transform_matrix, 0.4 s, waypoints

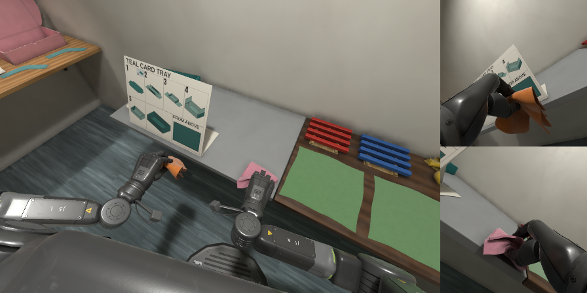R 383 -37 835, 57 -10 -82, 80 -14 58, 7, tips 17 40 122, 21 62 125, 4 61 125, -13 57 122, -27 58 109. L 346 278 903, 70 -8 -71, -70 7 -71, 4, tips 14 -35 125, 21 -54 127, 3 -54 127, -13 -48 122, -28 -49 110. Base. Head 14 52. Camera 67 20 1432, 59 15 -79, 24 -97 0
right matrix: 0.175 0.804 0.568 0.383 0.985 -0.142 -0.103 -0.037 -0.002 0.577 -0.817 0.835; gripper: 0.007; thumb: 0.017 0.040 0.122; index: 0.021 0.062 0.125; middle: 0.004 0.061 0.125; ring: -0.013 0.057 0.122; little: -0.027 0.058 0.109
left matrix: -0.109 -0.703 0.703 0.346 -0.994 0.074 -0.079 0.278 0.003 -0.707 -0.707 0.903; gripper: 0.004; thumb: 0.014 -0.035 0.125; index: 0.021 -0.054 0.127; middle: 0.003 -0.054 0.127; ring: -0.013 -0.048 0.122; little: -0.028 -0.049 0.110
base: 0.000 0.000 0.000
head: 0.245 0.909

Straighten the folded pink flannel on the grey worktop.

right matrix: 0.176 0.899 0.401 0.384 0.984 -0.160 -0.073 -0.038 -0.001 0.407 -0.913 0.830; gripper: 0.000; thumb: 0.016 0.048 0.119; index: 0.020 0.054 0.122; middle: 0.005 0.057 0.123; ring: -0.013 0.056 0.122; little: -0.027 0.059 0.109
left matrix: -0.118 -0.702 0.703 0.346 -0.993 0.076 -0.091 0.278 0.011 -0.708 -0.706 0.903; gripper: 0.000; thumb: 0.020 -0.074 0.106; index: 0.019 -0.031 0.116; middle: 0.005 -0.041 0.120; ring: -0.013 -0.047 0.121
